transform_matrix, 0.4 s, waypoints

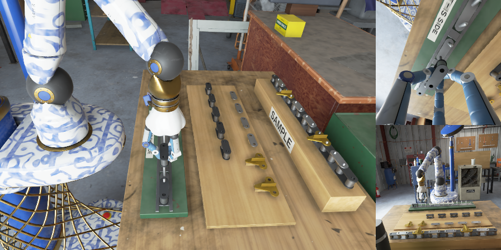R 373 -155 78, 1 0 -100, 100 2 1, 8, tips 0 -14 145, 8 7 143, -8 8 143. Base. Camera 381 -628 533, 7 79 -60, 100 -5 5
matrix: -0.016 1.000 0.006 0.373 1.000 0.016 0.000 -0.155 0.000 0.006 -1.000 0.078; gripper: 0.008; thumb: 0.000 -0.014 0.145; index: 0.008 0.007 0.143; middle: -0.008 0.008 0.143
base: 0.000 0.000 0.000

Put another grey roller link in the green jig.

matrix: -0.024 1.000 -0.013 0.373 1.000 0.024 0.008 -0.155 0.008 -0.013 -1.000 0.075; gripper: 0.000; thumb: 0.000 -0.010 0.143; index: 0.006 0.004 0.142; middle: -0.007 0.004 0.142
